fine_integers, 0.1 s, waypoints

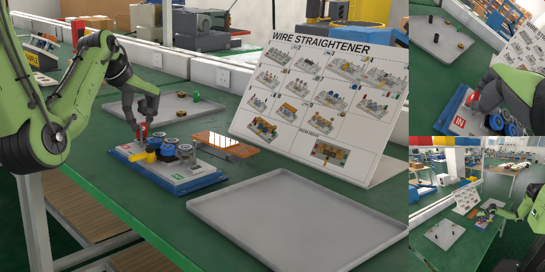R 432 -269 69, 2 0 -100, 90 -44 1, 9, tips 15 30 124, 15 64 125, 7 44 63, -10 42 56. Base. Camera -449 -796 423, 86 36 -35, 38 -92 1
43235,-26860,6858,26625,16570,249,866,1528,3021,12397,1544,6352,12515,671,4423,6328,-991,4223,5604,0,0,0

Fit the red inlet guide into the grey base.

43223,-26845,6566,26727,16497,149,0,1720,4872,11809,1823,4557,11918,664,4426,6321,-989,4226,5596,-1,0,4
